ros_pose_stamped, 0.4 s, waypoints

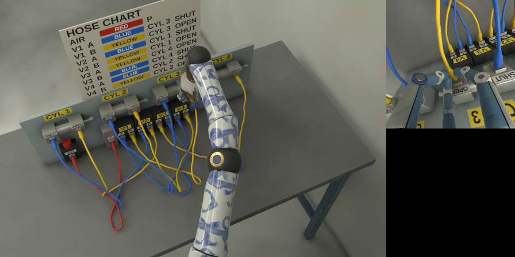R 442 -536 200, 20 -13 -97, 98 10 19, 7, tips 0 -12 145, 15 6 145, -6 -4 141. Base. Camera -108 249 1387, 32 -47 -82, -83 -56 -1
pose: {position: {x: 0.4418, y: -0.5359, z: 0.2002}, orientation: {x: 0.669, y: 0.733, z: 0.021, w: 0.119}}
gripper: {position: 0.0074}
thumb: {thumb_x: 0.0000, thumb_y: -0.0120, thumb_z: 0.1452}
index: {index_x: 0.0147, index_y: 0.0060, index_z: 0.1452}
middle: {middle_x: -0.0060, middle_y: -0.0039, middle_z: 0.1409}
base: {forward: 0.0000, left: 0.0000, turn_left: 0.000}

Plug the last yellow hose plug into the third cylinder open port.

pose: {position: {x: 0.4418, y: -0.5348, z: 0.1985}, orientation: {x: 0.669, y: 0.733, z: 0.023, w: 0.124}}
gripper: {position: 0.0109}
thumb: {thumb_x: 0.0000, thumb_y: 0.0088, thumb_z: 0.1328}
index: {index_x: -0.0134, index_y: -0.0079, index_z: 0.1251}
middle: {middle_x: 0.0138, middle_y: -0.0080, middle_z: 0.1273}
base: {forward: 0.0003, left: -0.0002, turn_left: 0.001}
